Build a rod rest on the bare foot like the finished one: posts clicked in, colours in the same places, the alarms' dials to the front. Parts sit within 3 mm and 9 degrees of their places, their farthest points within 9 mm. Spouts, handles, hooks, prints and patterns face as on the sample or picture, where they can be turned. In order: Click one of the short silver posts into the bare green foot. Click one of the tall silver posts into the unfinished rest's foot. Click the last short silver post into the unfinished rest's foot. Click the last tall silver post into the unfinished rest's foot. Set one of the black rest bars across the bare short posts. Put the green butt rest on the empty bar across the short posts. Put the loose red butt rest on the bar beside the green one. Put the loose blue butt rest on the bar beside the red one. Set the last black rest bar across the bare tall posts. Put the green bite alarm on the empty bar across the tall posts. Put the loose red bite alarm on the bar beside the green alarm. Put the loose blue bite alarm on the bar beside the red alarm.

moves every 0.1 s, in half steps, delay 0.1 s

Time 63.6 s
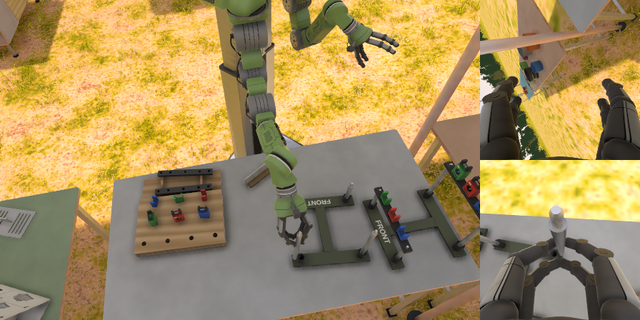C554 R521741346515578439403500476009t518488646i518513645m482505643r482495643e500712458 L619715523572563471452575546126t518574647i518426647m482426647r482574647e554733587

R528502509
R518502506
R508506503
R500508503
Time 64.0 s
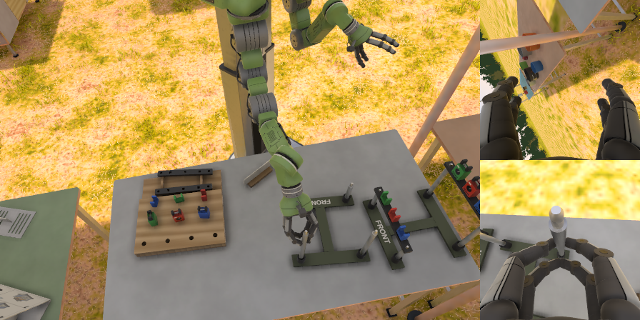C554 R526742347516578440403502476009t518488646i518513645m482505643r482495643e502712459 L619715523572563471452575546126t518574647i518426647m482426647r482574647e554733587

R498512503
R498518503
R500524503
R500530503
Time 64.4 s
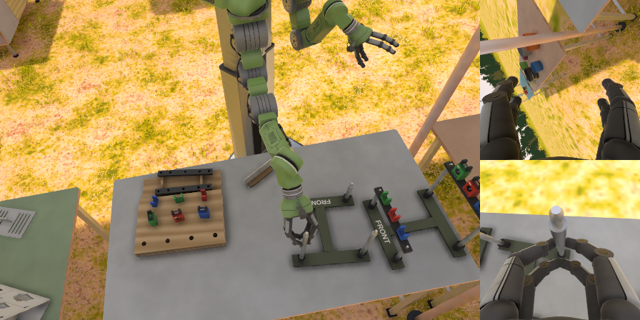C554 R526745347517578440403502476009t518488646i518513645m482505643r482495643e502713459 L619715523572563471452575546126t518574647i518426647m482426647r482574647e554733587

R500532503
R500532503502500501500
R500530503504500501500
R499534504506500502500
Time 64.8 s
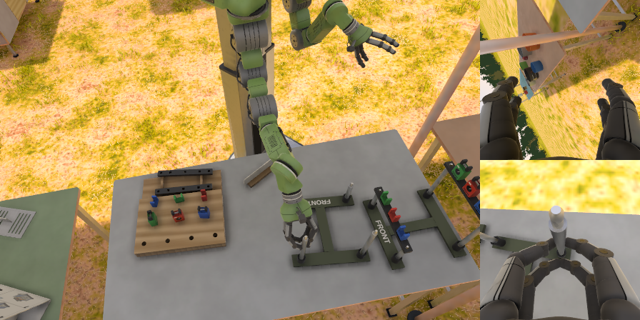C554 R527751347516578440403502476009t518488646i518513645m482505643r482495643e502715460 L619715523572563471452575546126t518574647i518426647m482426647r482574647e554733587

R498534506
hold
R499532502
hold
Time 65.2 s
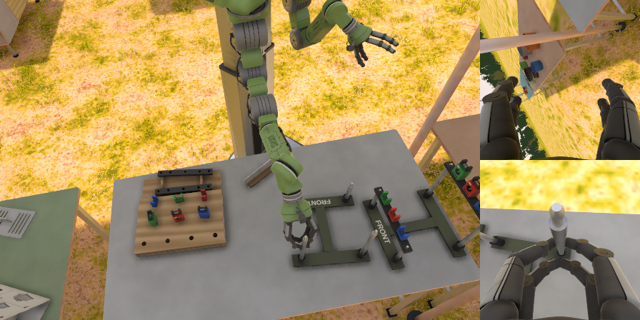C554 R527751347516578439403501476009t518489646i518513645m482505643r482495643e502715459 L619715524572563471452575545126t518574647i518426647m482426647r482574647e554733587

R498528503
R499514502504500501500
R499498502503500500500
R499490502
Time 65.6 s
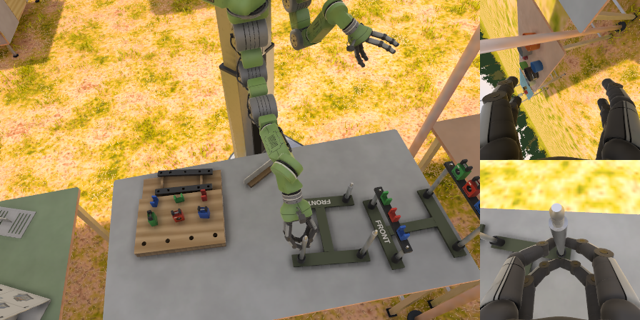C554 R527751347516578440403502476009t518489646i518513645m482505643r482495643e502715459 L619715523572563471452575545126t518574647i518426647m482426647r482574647e554733587

R499484502500500500500
L499498504
hold
R500486503
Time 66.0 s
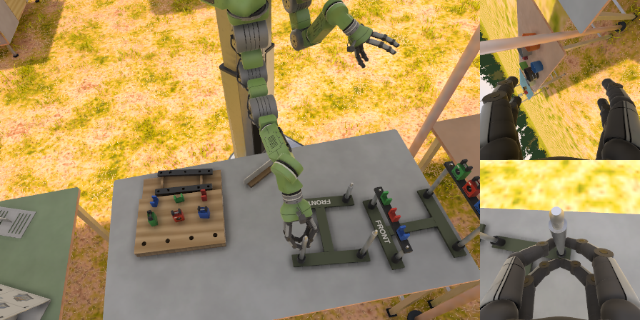C554 R527751347516579440403502476009t518488646i518513645m482505643r482495643e502715460 L619715522572563472452575546126t518574647i518426647m482426647r482574647e554733587

hold
Rt501517491i500476488m500483490r500517491
R499490504t500506498i500491497m500494498r500506498
R499492504t500499500i500501500m500501500r500499500
R499494504t500499500i500501500m500501500r500499500
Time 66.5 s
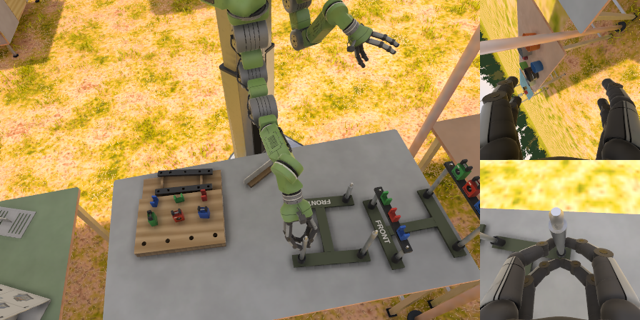C554 R527751347516579440403502476010t518488646i518513646m482505643r482494643e502715460 L619715522572563472452575546126t518574647i518426647m482426647r482574647e554733587

R498502506t500499499i500502499m500501499r500499499
R499508504t500498499i500502499m500502499r500498499
R500508503t500494500i500506500m500507501r500494501
R500506503t501489500i500511501m500515503r500487503
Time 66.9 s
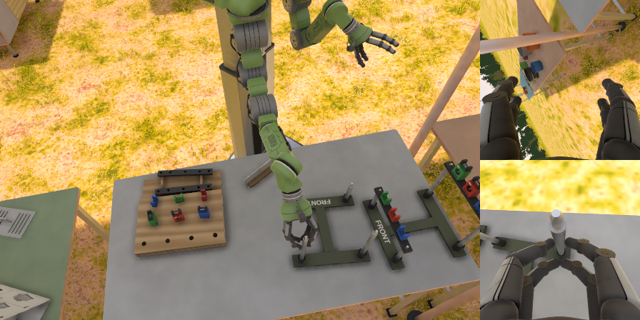C554 R527750347516578440403502476015t517485646i518516645m482507643r482492643e502715460 L619715523572563471452575546126t518574647i518426647m482426647r482574647e554733587

Ri500508501m500515503r500486503
Rt501495500m500512502r500489502
Rr500493501
Rr500496501
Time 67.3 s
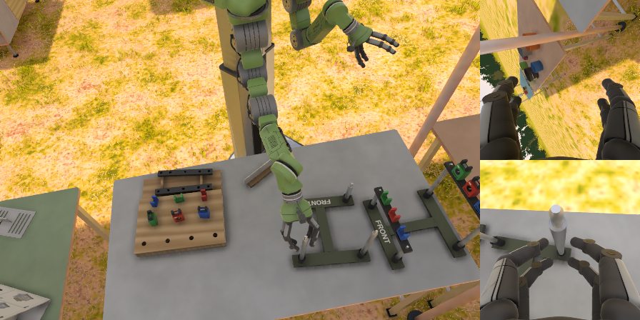C554 R527751347516578440403502476034t518475646i518524646m482521646r482479646e502715460 L619715523572563471452575546126t518574647i518426647m482426647r482574647e554733587

Rm500502501
R497490508
R494474521
R490464530500498500500
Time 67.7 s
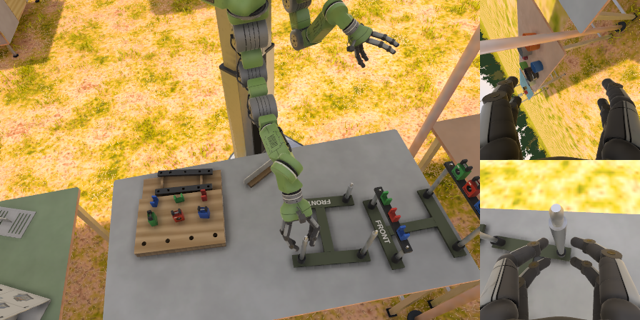C554 R526750348516578440403502476034t519475646i518525646m482525647r482475646e502715460 L619715523572563471452575546126t518574647i518426647m482426647r482574647e554733587

R485466534502496501500
R473478532504492501500
R460496533508484503500
R448516529509478504500
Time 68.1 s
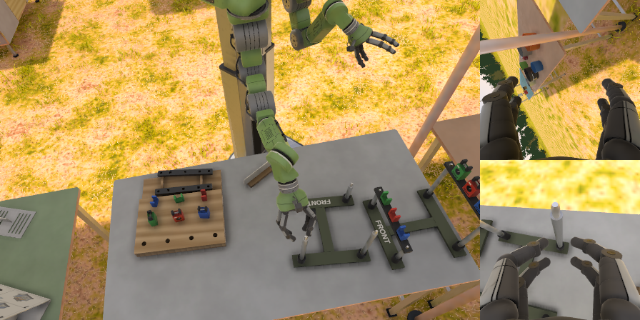C554 R523744354518579441404502473034t519475646i518525646m482525647r482475646e500714464 L619715523572563471452575545126t518574647i518426647m482426647r482574647e554733587

R444536521511476506500
R449544514511480506500
R461538508506486505500
R477526508503492502500
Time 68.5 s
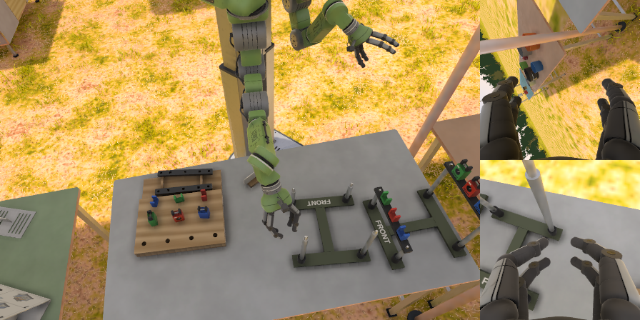C554 R513751359524583450409501458034t519475646i518525646m482525647r482475646e495715465 L619715523572563471452575546126t518574647i518426647m482426647r482574647e554733587

R491510506
hold
hold
hold
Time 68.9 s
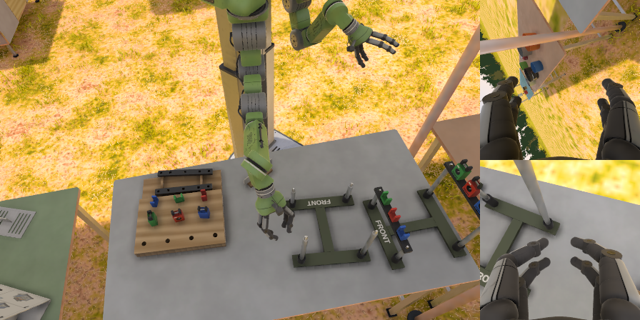C554 R510754359525584452411500455034t519475646i518525646m482525647r482475646e494716465 L619715523572563471452575546126t518574647i518426647m482426647r482574647e554733587

R499488502e500490500 L499490502e500490500
R499472502e500474500 L499474502e500474500
R499460502e500462500 L499462504e500464500
R500464503e500464500 L499466504e499466502
R500476503e500478500 L499478504e499478502
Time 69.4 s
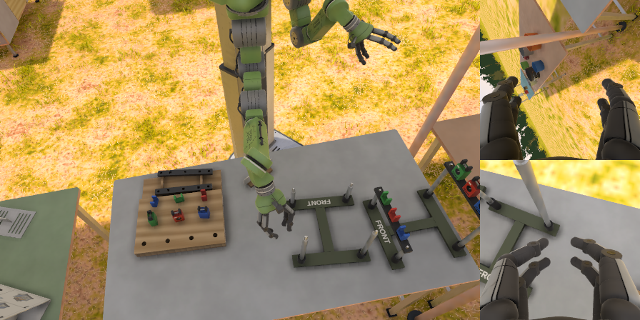C554 R510750359524584452411500455034t519475646i518525646m482525647r482475646e494711465 L619710523572563471452575546126t518574647i518426647m482426647r482574647e554729587

hold
L500498503
hold
hold
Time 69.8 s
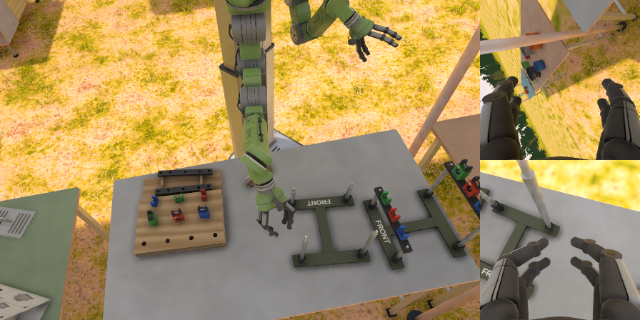C554 R510747359524584452411500455034t519475646i518525646m482525647r482475646e494708465 L619707523572563471452575546126t518574647i518426647m482426647r482574647e554726587

hold
B498504496
B492514484
B484528469
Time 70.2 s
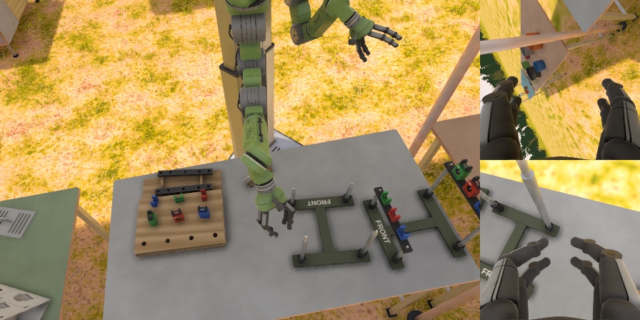C554 R509747359524584452411500455034t519475646i518525646m482525647r482475646e494708466 L619707522572563471452575546126t518574647i518426647m482426647r482574647e554726587

B479537459
B479538459
B483530468
B491516484
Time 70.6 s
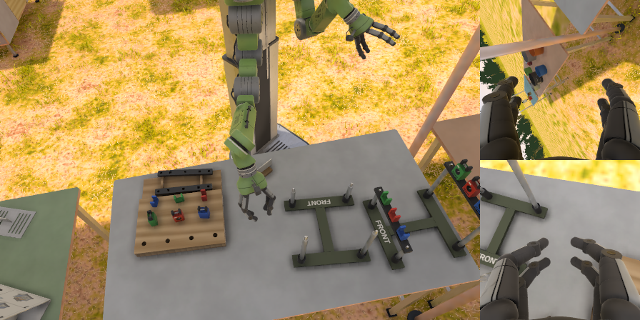C554 R492746377519584450406500465034t519475646i518525646m482525647r482475646e488709484 L619707528569563464457575550126t518574647i518426647m482426647r482574647e560726598

hold
hold
hold
hold
